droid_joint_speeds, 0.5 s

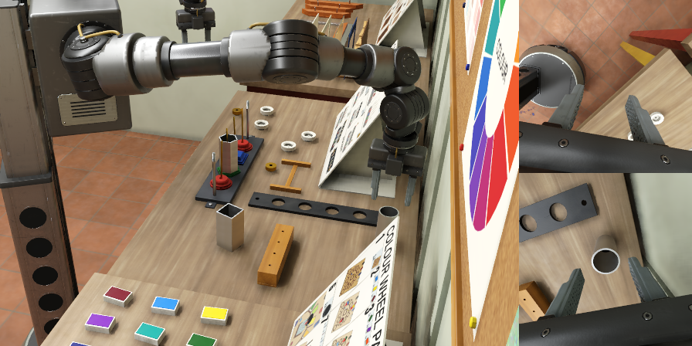R joints 105 30 -133 55 -67 30 -118, 644 -435 129, 0 0 -100, 82 -57 0, 60. L joints 125 62 -122 134 -79 11 69, 380 389 182, 1 0 -100, 100 0 1, 56. Torso joints 738. Base. Camera 64 -1429 860, 24 82 -52, 96 -27 2

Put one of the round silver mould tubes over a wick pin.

[-0.26, 0.01, 0.17, -0.12, 0.05, -0.16, -0.05, 0.46, -0.01, 0.00, 0.00, 0.00, 0.00, -0.01, 0.00, 0.49, 0.003, 0.000, 0.000, 0.000]
